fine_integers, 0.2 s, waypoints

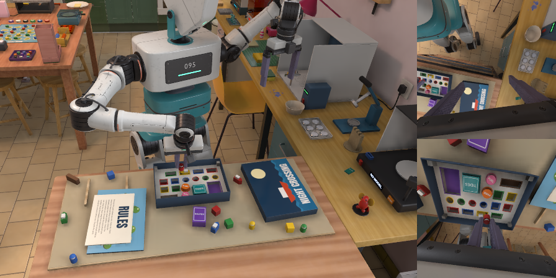R 362 -147 95, -34 12 -93, -36 -93 1, 19. L 337 284 336, 0 0 -100, 0 100 0, 128. Base. Camera 1193 -567 931, -67 43 -61, 51 86 5
36206,-14687,9516,-29820,5512,5638,1871,33684,28417,33565,-3,31410,18,12800,0,0,0

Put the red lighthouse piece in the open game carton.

38650,-11394,7519,-29766,5474,5491,1479,33692,28384,33559,-4,31415,-6,12800,-2,1,-4
